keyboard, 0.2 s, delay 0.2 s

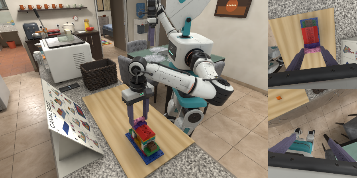R 121 268 1115, 0 100 0, -2 0 100, 128. L 8 462 487, 0 100 0, -86 0 -52, 62. Base. Camera 601, -2 52 85, 100 3 0

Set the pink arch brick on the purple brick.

L> z12
